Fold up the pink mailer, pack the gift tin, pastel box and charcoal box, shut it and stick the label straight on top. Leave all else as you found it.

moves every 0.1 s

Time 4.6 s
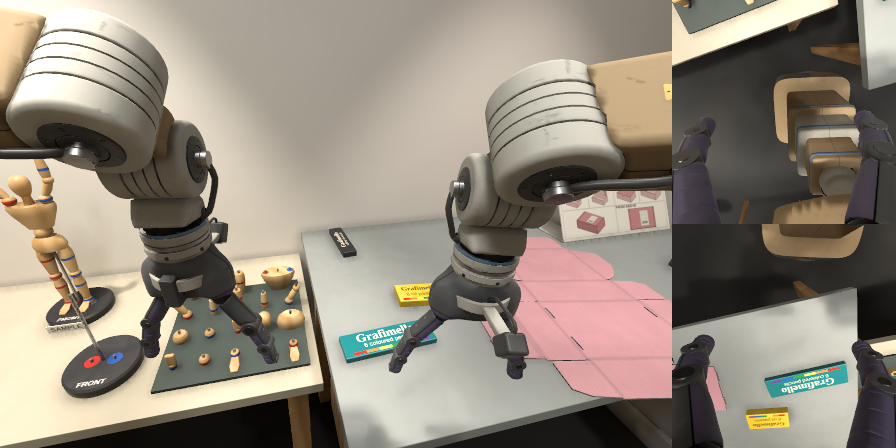C527 R541585316500600500400500505126t500426646i500574647e583501281 L465578316500600500600500495126t500575646i500426647e420497284 E503527

R500499499 L500499499
R500497499 L500497499
R500491498e502501506 L500491498e500498504
R500483498e503498509 L500483498e500492506
R500477499e502493508 L501477499e500486506
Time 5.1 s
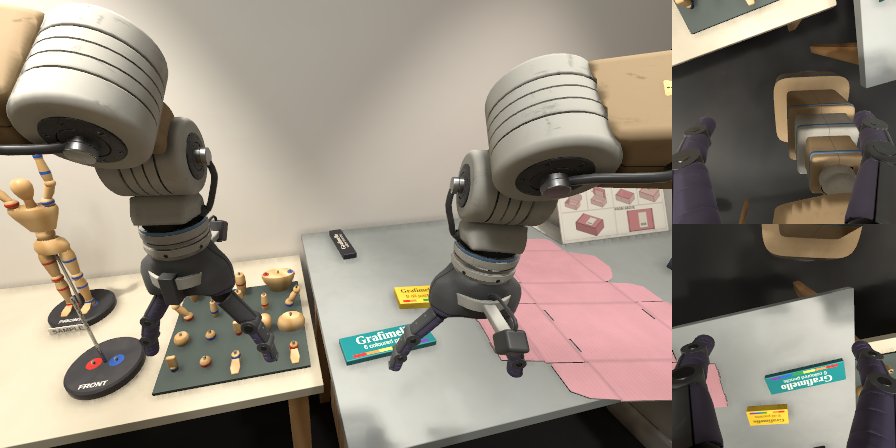C527 R541584316500600500400500505126t500426646i500574647e584504283 L465577316500600500600500495126t500575646i500426647e420498285 E503527

R500473499e500489506 L501473499e502484504
R501471499e499486504 L500471498e502482502
R501475498e498486503 L500475498e502483503
R500478498e498485503 L500477499e502483503
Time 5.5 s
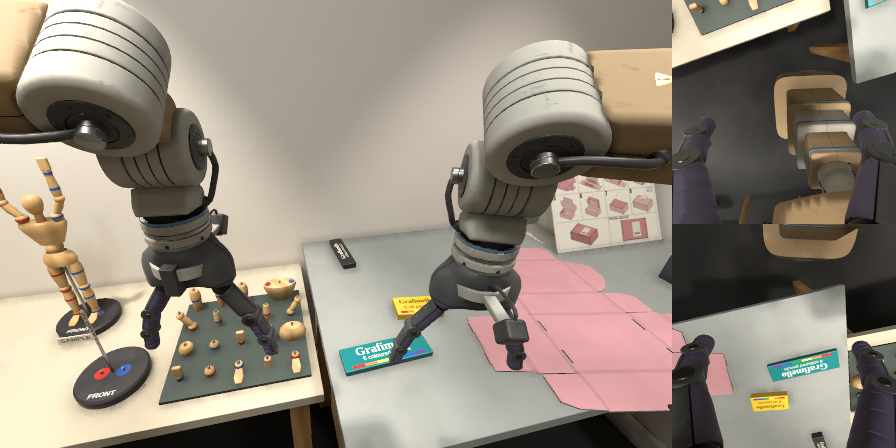C527 R541582317500600500400500505126t500426646i500574647e585507286 L465575317500600500600500495126t500575646i500426647e420500287 E503527

R500479499e498483502 L500479499e502483503
R500479499e498481501 L500479499e501484503
R500478499e498480500 L500478499e501484503
R500479498e498480500 L500479498e502484504
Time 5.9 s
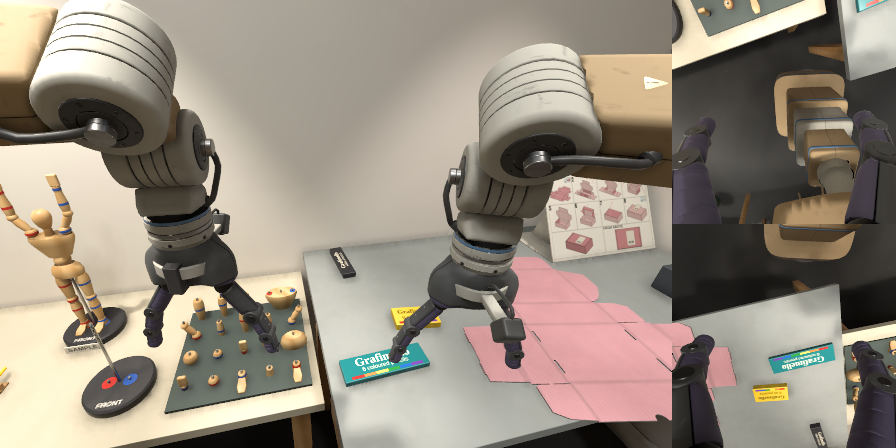C527 R541583318500600500400500505126t500426646i500574647e584508287 L465576318500600500600500495126t500575646i500426647e420502289 E503527

R500478498e498480500 L501478498e502483503
R500478499e498480500 L501478499e502482503
R500483499e499483502 L500483499e501484503
R500490499e499489502 L500490499e501489503
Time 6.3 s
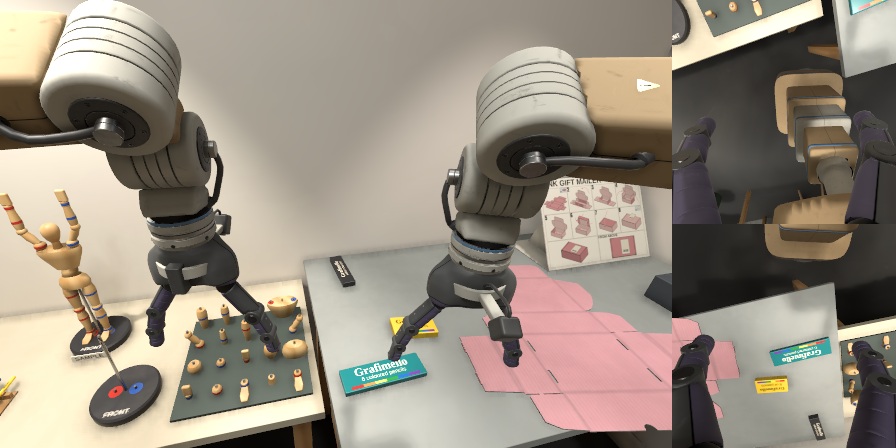C527 R541584319500600500400500505126t500426646i500574647e584509288 L466577319500600500600500495126t500575646i500426647e420503290 E503527

hold
hold
hold
hold
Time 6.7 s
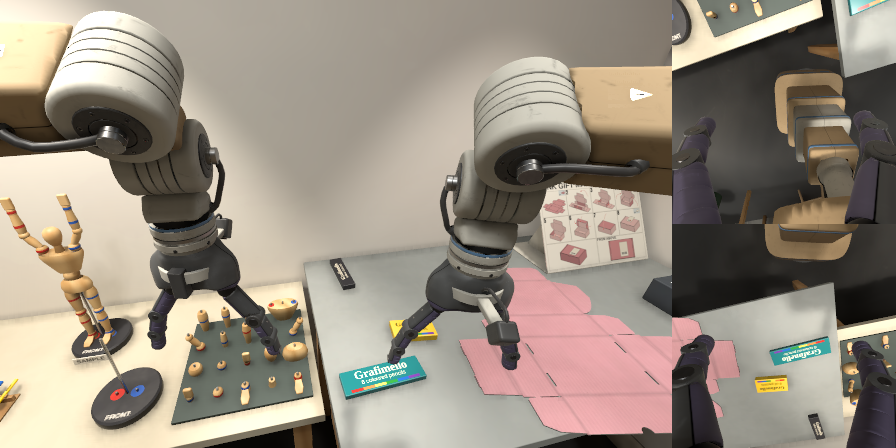C527 R541585319500600500400500505126t500426646i500574647e584510288 L466578319500600500600500495126t500575646i500426647e420504291 E503527

hold
E499509
E497532
E494565
E491594
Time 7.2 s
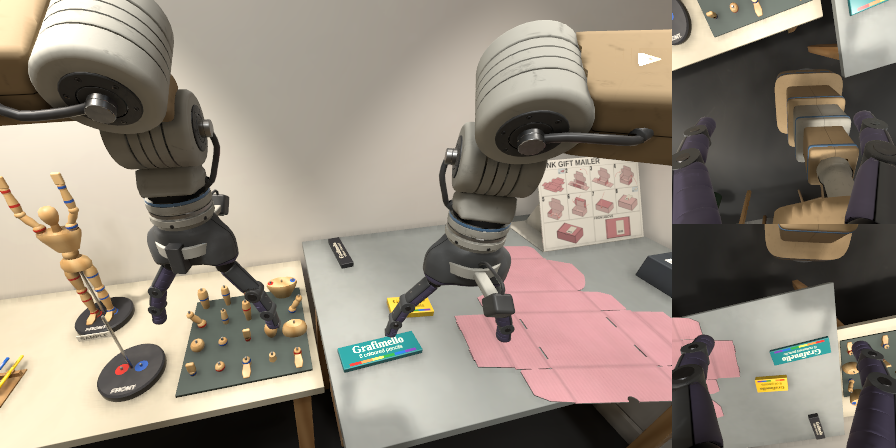C533 R540583320500600500400500504126t500426646i500574647e584507289 L465576319500600500600500496126t500575646i500426647e419502290 E503533

E489608
E490600
E493570
hold
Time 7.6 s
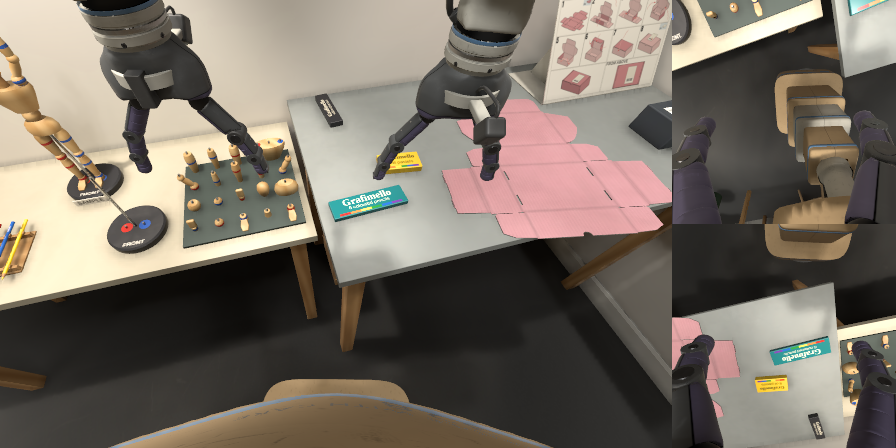C556 R537575326500600500400500500126t500426646i500574647e581500297 L461568321500600500600500500126t500575646i500426647e417494291 E500557

hold
hold
hold
hold
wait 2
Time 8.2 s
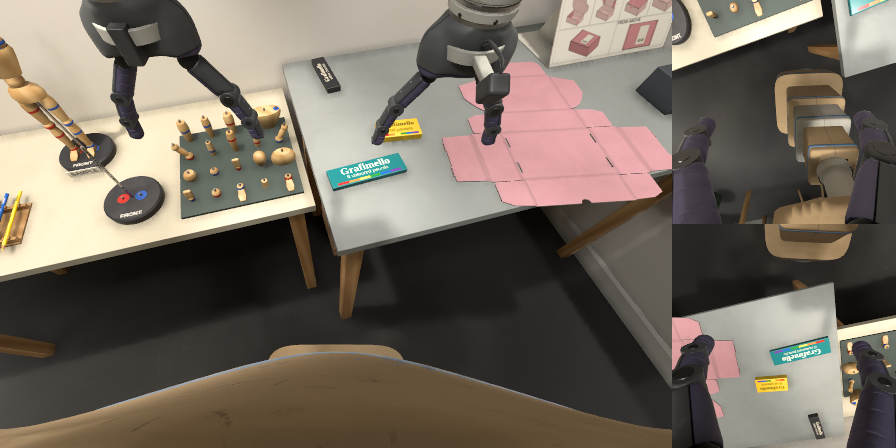C560 R536574327500600500400500500126t500426646i500574647e581499298 L460567322500600500600500500126t500575646i500426647e417493291 E500560

B500498501
B500492502
B501485503
B502478505
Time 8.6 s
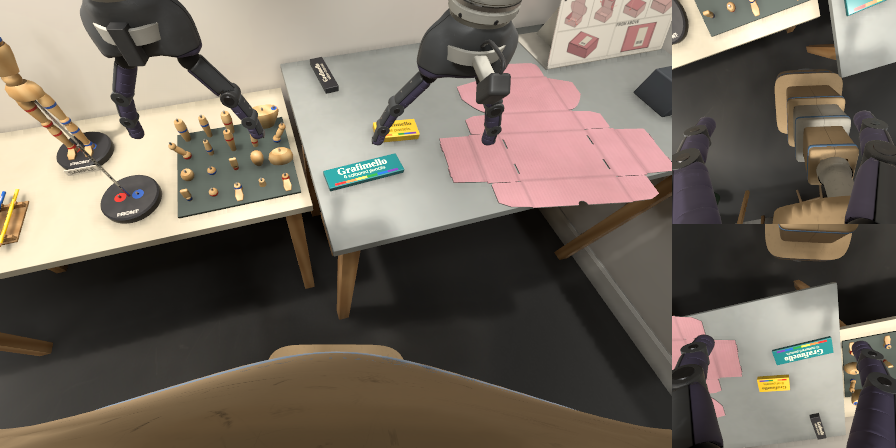C560 R536574327500600500400500500126t500426646i500574647e581499298 L461567322500600500600500500126t500575646i500426647e417493291 E500560

B502471507
B503463509
B503457510
B504451511
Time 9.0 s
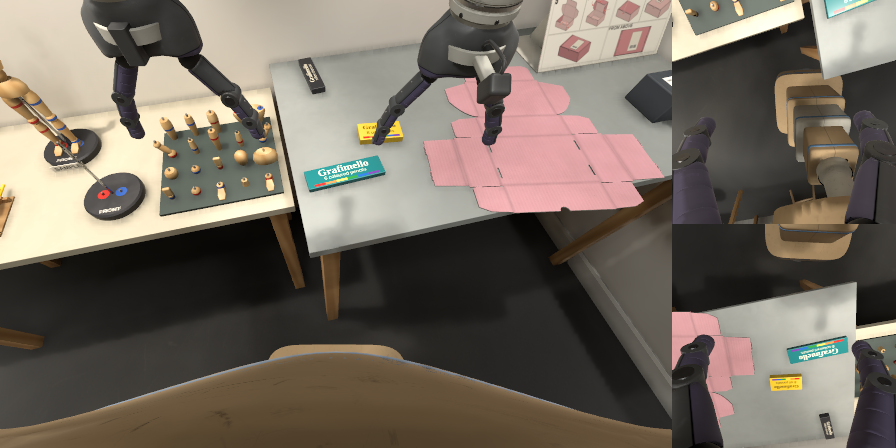C560 R536574327500600500400500500126t500426646i500574647e579499297 L461567322500600500600500500126t500575646i500426647e415493291 E500560

B504445512
B504440514
B505437515
B505433515
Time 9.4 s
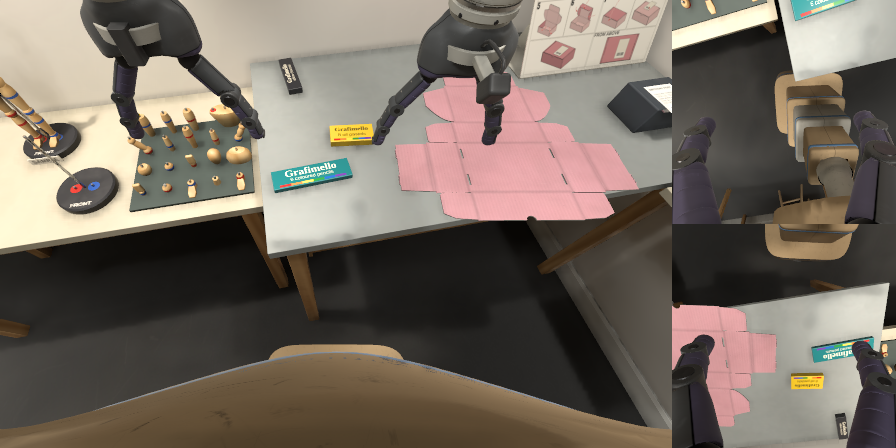C560 R536574327500600500400500500126t500426646i500574647e578499297 L461567322500600500600500500126t500575646i500426647e414493292 E500560

B505430516
B506428517
B506427517
B506425517
